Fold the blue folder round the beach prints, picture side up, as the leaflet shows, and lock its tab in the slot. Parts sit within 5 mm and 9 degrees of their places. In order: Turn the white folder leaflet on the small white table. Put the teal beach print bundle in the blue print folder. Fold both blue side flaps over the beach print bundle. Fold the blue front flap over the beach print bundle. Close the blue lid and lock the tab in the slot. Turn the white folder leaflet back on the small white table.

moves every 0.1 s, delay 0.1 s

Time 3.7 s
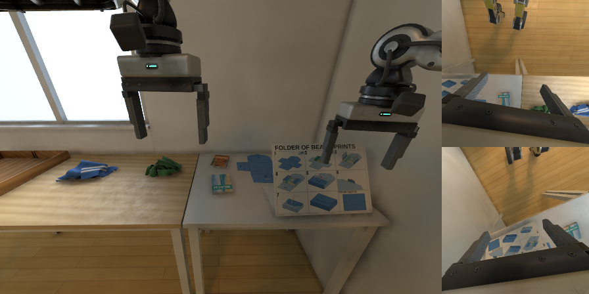C524 R577545322500600500402500520110e608502258 L481527313500600500402500520110e419486280

B563496430
B562496430
B558496434
L501499499 B553497440
B545497449
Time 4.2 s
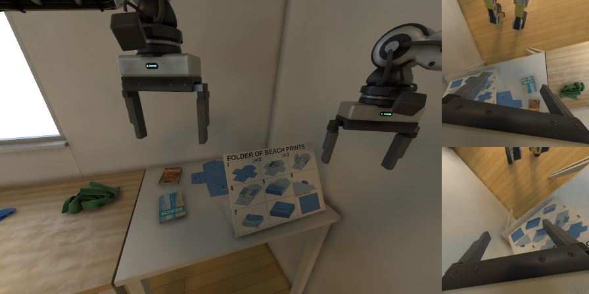C524 R577545322500600500402500520110e607502257 L481527313500600500402500520110e418486279

B535498461
L499500498 B523499474
R498498499 B511500487
L498499498 B505500501
B509501516
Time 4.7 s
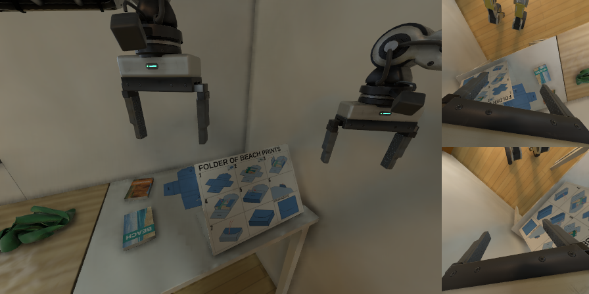C524 R577545322500600500402500520110e607502258 L481527313500600500402500520110e418486280

B519501529
R499502503 L499501503 B529501542
B537501552
R499500501 B543502561
L499500500 B547503568
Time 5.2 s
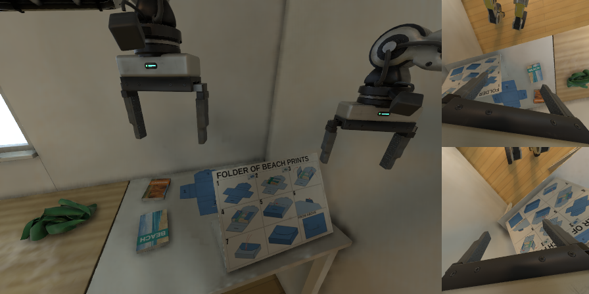C524 R577545322500600500402500520110e607502253 L480527313500600500402500520110e419486279

R499500502 L498501501 B549504572
B550504573
B549503572
B546503568
B541502562
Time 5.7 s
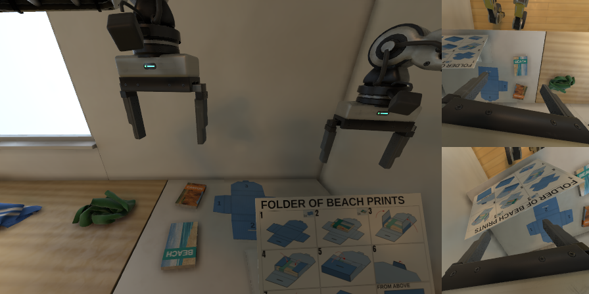C524 R577545323500600500402500520110e606501258 L480527313500600500402500520110e418486279

L500499499 B535502553
B528501542
R501499498 B520501530
B511500517
R501499498 L501500499
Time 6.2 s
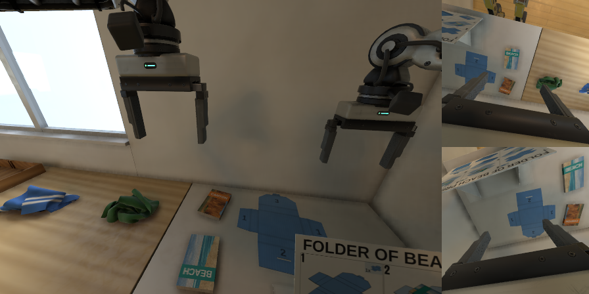C524 R577545322500600500402500520110e607501256 L480527313500600500402500520110e418486279

hold
L501499499
R500501500
hold
hold
